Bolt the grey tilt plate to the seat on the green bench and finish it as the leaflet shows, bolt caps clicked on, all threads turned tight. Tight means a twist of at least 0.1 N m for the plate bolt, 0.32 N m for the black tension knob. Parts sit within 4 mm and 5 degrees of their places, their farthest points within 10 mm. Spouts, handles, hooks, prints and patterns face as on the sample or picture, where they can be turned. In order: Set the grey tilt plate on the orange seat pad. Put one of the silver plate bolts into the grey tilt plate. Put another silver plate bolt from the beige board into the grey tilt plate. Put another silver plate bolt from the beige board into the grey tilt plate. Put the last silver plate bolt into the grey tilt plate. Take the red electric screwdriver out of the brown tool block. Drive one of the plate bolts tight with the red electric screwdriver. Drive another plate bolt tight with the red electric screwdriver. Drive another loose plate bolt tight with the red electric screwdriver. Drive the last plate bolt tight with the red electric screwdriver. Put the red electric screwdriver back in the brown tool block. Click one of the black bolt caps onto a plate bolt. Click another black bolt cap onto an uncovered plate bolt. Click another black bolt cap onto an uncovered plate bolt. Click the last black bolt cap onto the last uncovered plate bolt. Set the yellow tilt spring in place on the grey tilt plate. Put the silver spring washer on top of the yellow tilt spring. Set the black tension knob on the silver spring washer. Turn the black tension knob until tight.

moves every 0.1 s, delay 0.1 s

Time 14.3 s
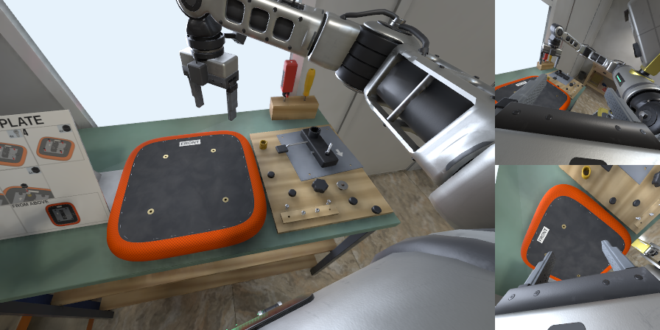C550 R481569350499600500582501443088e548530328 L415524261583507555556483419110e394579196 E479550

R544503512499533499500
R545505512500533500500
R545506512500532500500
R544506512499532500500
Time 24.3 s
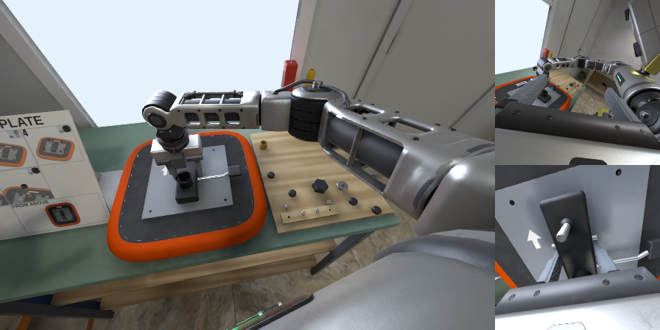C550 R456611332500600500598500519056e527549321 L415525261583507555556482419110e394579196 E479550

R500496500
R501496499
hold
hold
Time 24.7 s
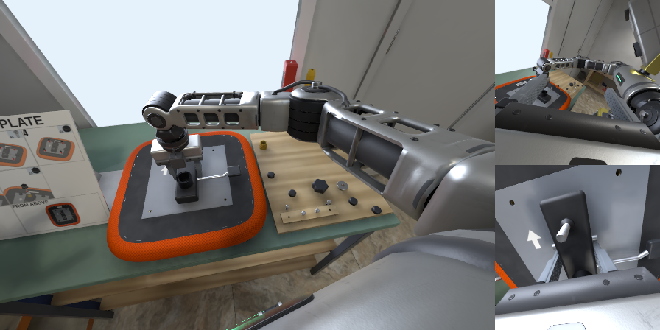C550 R456612332500600500598500519056e527550321 L415525261583507555556482419110e394579196 E479550

R500500500500500500532
hold
R502502499
hold
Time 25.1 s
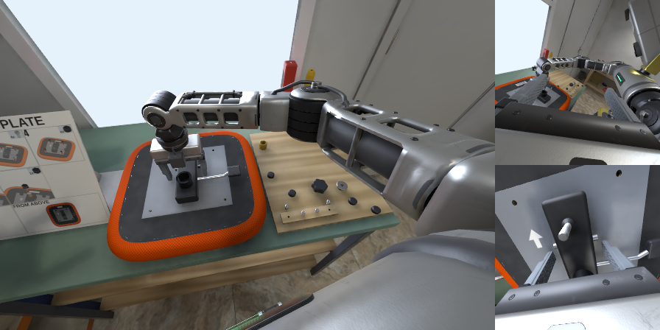C550 R455611332500600500598500519088e526550321 L415525261583507556556483419110e394579196 E479550

R502497499500500500500
R501485499
R500471500e501484505
R500460500e501478506
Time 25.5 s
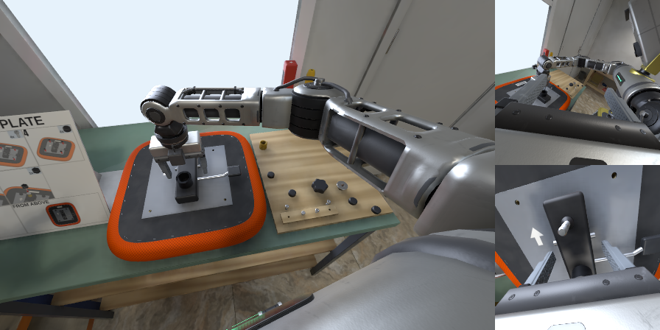C550 R456607332500600500598500519088e527549322 L415525261583507555556482419110e394579196 E479550

R504460499500502500500e504480506
R509470497500507500500
R518479494500512500460
R529486491500515499460
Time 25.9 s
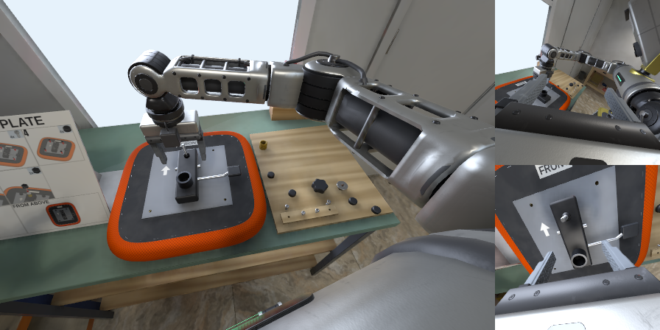C550 R458592331499600501599501512088e530541324 L415525261583507555556483419110e394579196 E479550

R536490490499517500460
R539494489499518500479
R539498488500518500500
R539500488500518499500
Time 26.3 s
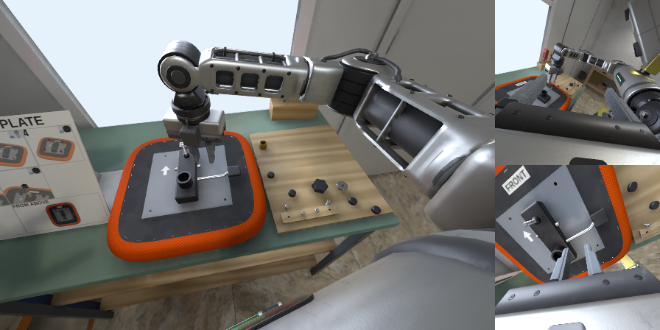C550 R474588327499600501599501486027e544541327 L415524261583507555556483419110e394579196 E479550

R539502488499518499500
R539504489499518500500
R539505489499518500500e539501493
R538506488500518500500e538500491
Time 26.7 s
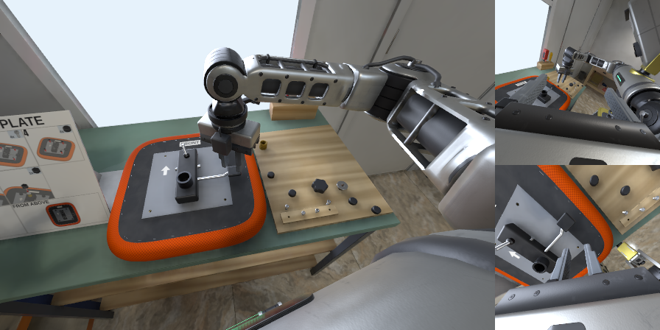C550 R491589322499600501591501460027e561543326 L415524261583507555556482419110e394579196 E479550

R538508488500517499500e537501489
R538509489499517499500
R537510489499518500500
R537512489500518500500
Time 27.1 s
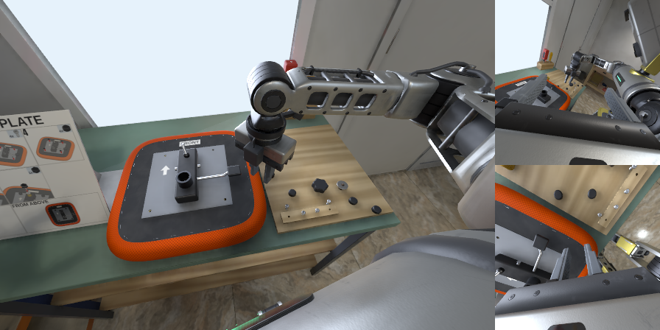C550 R508592317500600500577500437027e578543321 L415524261583507555556482419110e394579196 E479550

R536514489500518500500
R535516490499518500500
R534519490499517500500
R532522491500517499500
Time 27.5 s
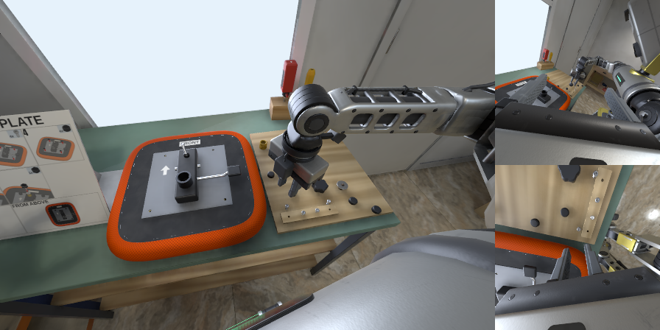C550 R524599312500600500557500418027e595543311 L415524261583507555556483419110e394579196 E479550

R528525492500518499500
R522528494500518500500
R514526496500516500500
R507521498500513500500
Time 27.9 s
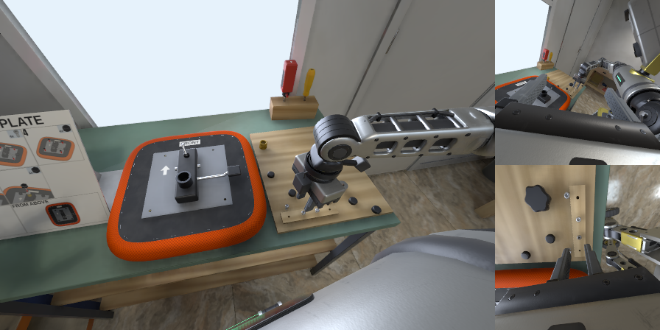C550 R535610309500600500533500406027e605542301 L415524261583507555556483419110e394579196 E479550

R503514499500509500500
R501508500
R500503500
hold
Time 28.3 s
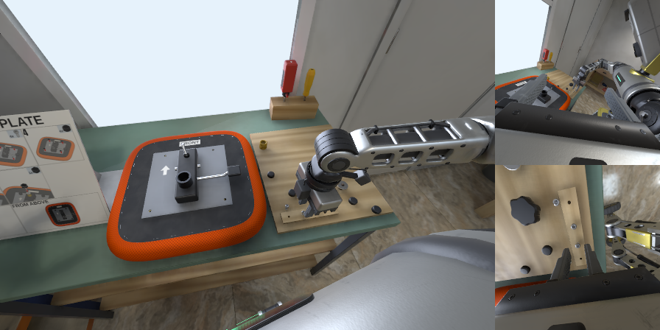C550 R536616309500600500523500403027e606544300 L415524261583507555556483419110e394579196 E479550

hold
R500500500
hold
R500501501
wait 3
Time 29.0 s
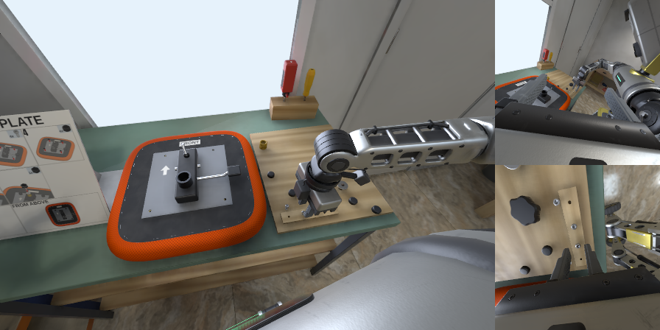C550 R536616309500600500523500403027e606544300 L415524261583507555556483419110e394579196 E479550

R500509500
R500517499
R500514499
R500507500
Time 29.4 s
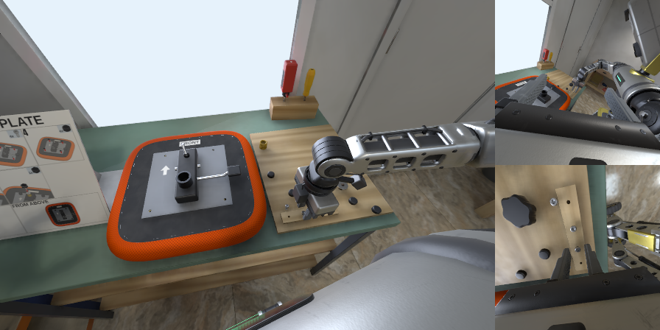C550 R536620309500600500523500403027e605545300 L415524261583507555556483419110e394579196 E479550

hold
hold
hold
R500500500500500500473
hold
